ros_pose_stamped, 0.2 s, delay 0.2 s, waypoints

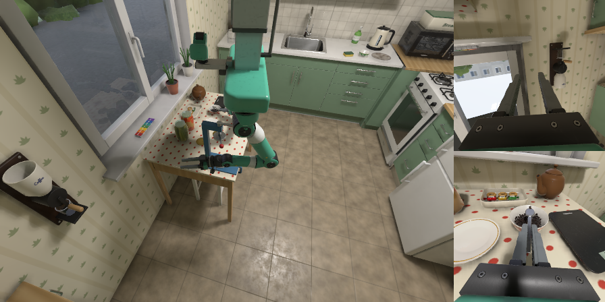R 181 -570 66, 81 -48 -35, -51 -86 0, 8. L 318 228 285, 99 8 -10, -8 100 0, 38. Base. Camera 27 908 1174, 5 -66 -75, -100 -7 0
right_pose: {position: {x: 0.1815, y: -0.5698, z: 0.0663}, orientation: {x: 0.793, y: -0.215, z: 0.550, w: 0.151}}
right_gripper: {position: 0.0077}
left_pose: {position: {x: 0.3182, y: 0.2281, z: 0.2852}, orientation: {x: -0.031, y: 0.741, z: 0.028, w: 0.670}}
left_gripper: {position: 0.0377}
base: {forward: 0.0000, left: 0.0000, turn_left: 0.000}

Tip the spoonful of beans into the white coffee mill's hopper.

right_pose: {position: {x: 0.1847, y: -0.5718, z: 0.0756}, orientation: {x: 0.793, y: -0.214, z: 0.550, w: 0.152}}
right_gripper: {position: 0.0000}
base: {forward: 0.0001, left: 0.0002, turn_left: 0.000}
